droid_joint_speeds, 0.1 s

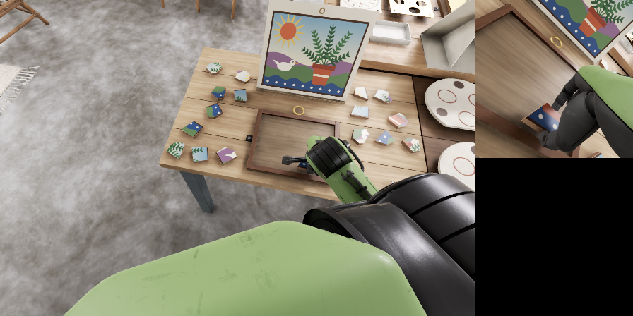R joints -23 31 133 -89 46, 317 -313 55, -15 -8 -99, 85 -52 -9, 21, tips 16 22 124, 15 71 126, 7 45 63, -10 43 56. Torso joints 750. Base. Head -17 64. Camera 108 -19 683, 42 -13 -90, -30 -95 0

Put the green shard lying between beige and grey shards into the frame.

[-0.03, 0.02, -0.03, 0.06, 0.03, 0.94, 0.000, 0.000, 0.000, 0.000, 0.000, 0.000, 0.000, 0.000, 0.000, 0.000, 0.000, 0.000, 0.000, 0.000, 0.000, 0.00, 0.00, 0.00]
